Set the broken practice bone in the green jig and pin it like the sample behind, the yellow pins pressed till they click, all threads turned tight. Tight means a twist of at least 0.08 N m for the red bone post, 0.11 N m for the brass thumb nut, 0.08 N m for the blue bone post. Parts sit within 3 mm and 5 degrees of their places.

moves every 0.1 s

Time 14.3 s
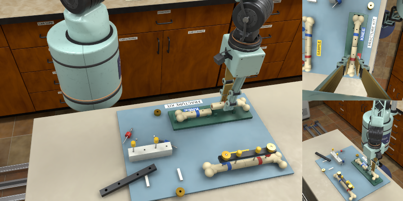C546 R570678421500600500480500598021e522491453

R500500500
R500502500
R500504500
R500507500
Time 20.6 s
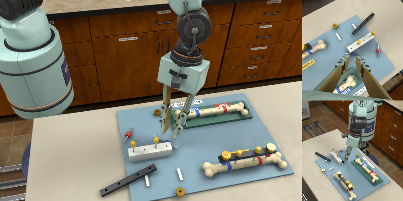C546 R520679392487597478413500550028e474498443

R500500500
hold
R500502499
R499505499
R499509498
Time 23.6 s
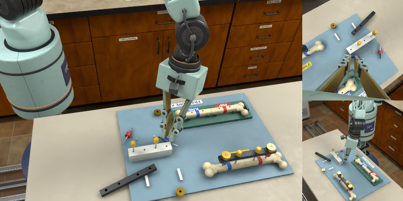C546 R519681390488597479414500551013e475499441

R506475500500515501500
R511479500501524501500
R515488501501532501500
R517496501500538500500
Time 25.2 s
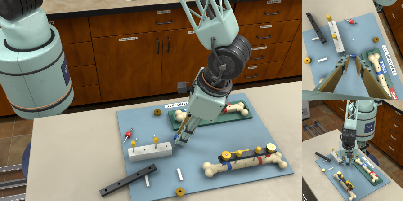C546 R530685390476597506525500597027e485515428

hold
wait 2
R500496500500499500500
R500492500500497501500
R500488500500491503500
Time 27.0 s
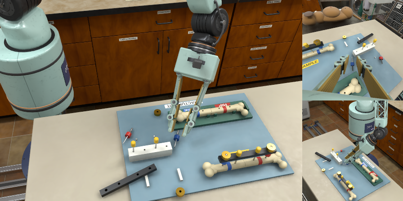C546 R526678392476573436406500535033e496510461

R498505502496488501500
R499504501498495501500
hold
hold
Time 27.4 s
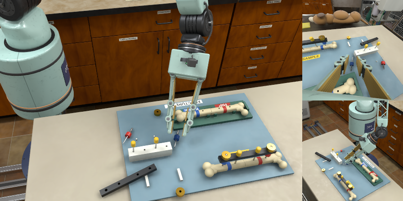C546 R525679393483570431403500524033e497510464

hold
hold
R500504500
R500508500
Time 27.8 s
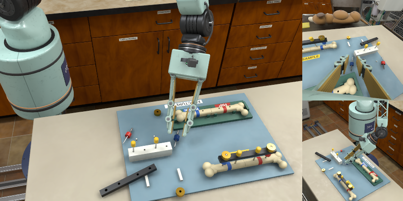C546 R525680393483571431403500524033e497511463

R500513500
R500514500
R500512500
R500508500
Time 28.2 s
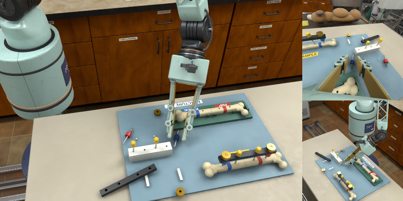C546 R525685393482570431403500524033e501515462

R500504500
hold
hold
R500500500501500499476
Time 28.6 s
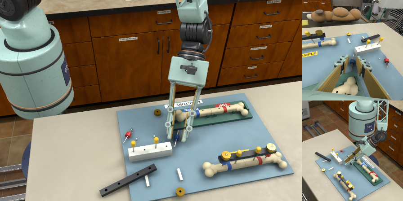C546 R526686393483570431403500524033e501516462

hold
R499500500500500500500
hold
R500500500
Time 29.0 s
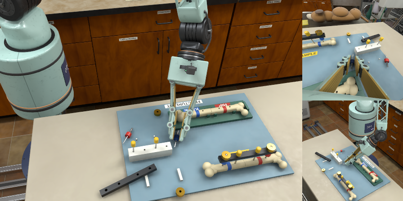C546 R525686393483571432403500524018e501515462

hold
hold
hold
R500496500
R500491500501500500500
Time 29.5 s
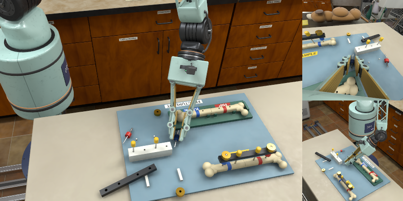C546 R525686393483571431403500524017e501515462

R500484500503500499500
R501480500507501498500
R501480501512501497500
R501482502516501497500
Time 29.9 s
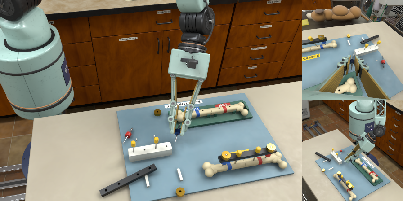C546 R526678393484577438403500525017e492506461

R502485502518501496500
R503486502519501495500
R503487501519501495500
R503488501519501495500
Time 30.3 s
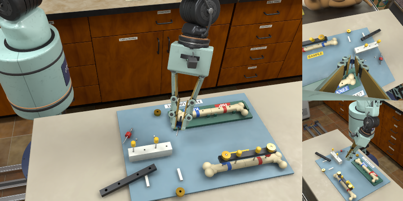C546 R526673394488589456403499526017e478496454

R503489501518501494500
R503490501518501494500
R504492503518501494500
R505496505519501495500
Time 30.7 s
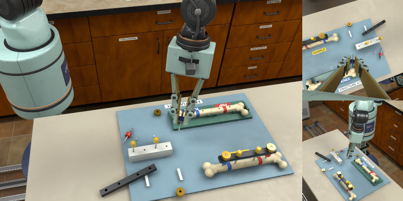C546 R527668395495598483404500528017e468492446

R506498507519501495500
R507500509520501494500
R508502510520501493500
R508504510521501493500
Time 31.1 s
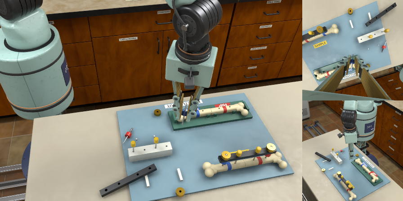C546 R530667398502600509404499529017e465494436

R508503510521501493500
R508503510521501493500
R507503511521501493500
R508504511520501492500
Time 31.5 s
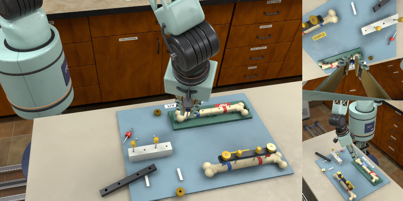C546 R533668403511593536405499530017e466501424

R508504511520501492500
R508504511520502493500
R507505510519502494500
R506507509516501494500
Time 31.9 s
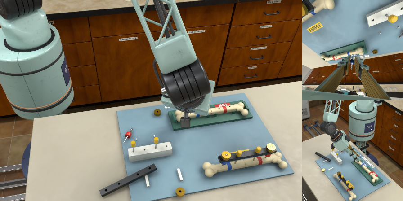C546 R536670407518581556405500531017e467512411

R504507506512501495500
R502506504507501497500
R500505502504500499500
R500503501501500500500
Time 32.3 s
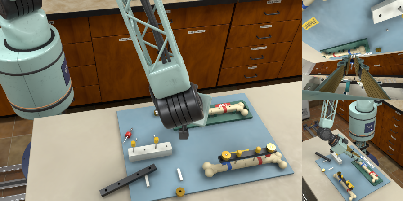C546 R538672409523571567405501532017e469519404

hold
hold
hold
hold
